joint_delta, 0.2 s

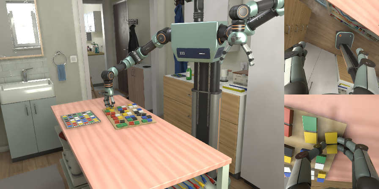R joints -15 60 90 60 -75 104, 359 -545 26, 0 0 -100, -24 -97 0, 26, tips 0 -22 146, 12 22 147, -12 22 147. L joints 13 121 139 -60 77 -48, 314 326 392, 0 0 -100, 0 -100 0, 126, tips 0 75 145, 12 -74 147, -12 -74 147. Torso joints 820. Base. Camera 1537 687 564, -76 -60 -26, -61 79 -4

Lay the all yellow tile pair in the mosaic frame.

R493518512515501506484t500509497i500492498m500492498 L501499500499501501500 B500500500
